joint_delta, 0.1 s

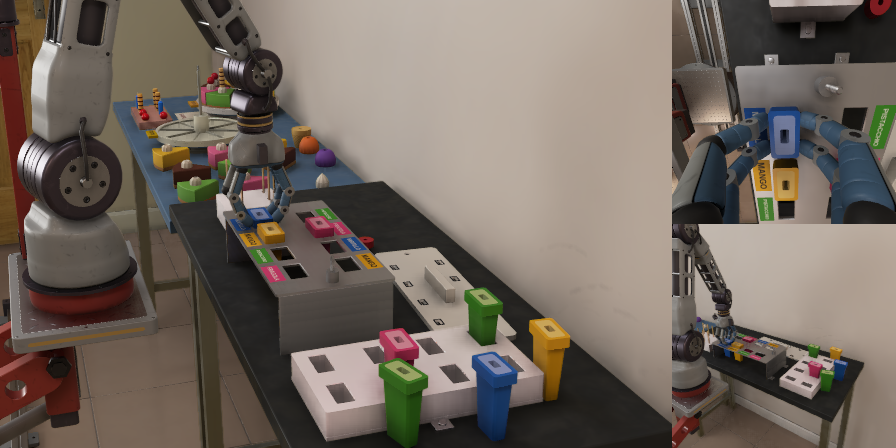R joints -17 8 141 0 31 17, 592 94 110, 0 0 -100, 100 0 0, 30, tips 18 -22 146, 18 24 146, -18 24 147, -18 -22 147. Torso joints 413. Camera 222 -1509 698, 28 89 -35, 95 -31 -1

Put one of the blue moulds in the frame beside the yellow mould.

R500498499501503499501t500500500i500501500m500500500r500500500
